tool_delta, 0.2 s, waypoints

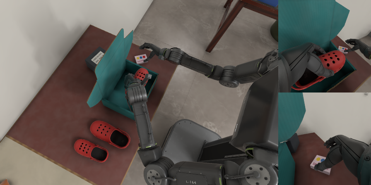R 75 906 604, -73 68 -8, -29 -19 94, 68, tips 13 -1 105, 18 80 105, 3 80 105, -10 81 102, -24 81 89. L 41 806 392, 48 77 42, 80 -19 -57, 58, tips 13 -4 104, 17 -74 105, 3 -75 105, -10 -73 102, -23 -72 92. Base. Camera 966, 5 93 37, 100 -6 0

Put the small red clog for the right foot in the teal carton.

R500501500500500500501t500500500i500500500m500500500r500500500 L500500500500500500485t500484499i500509500m500504500r500502500l500501500 B500500500
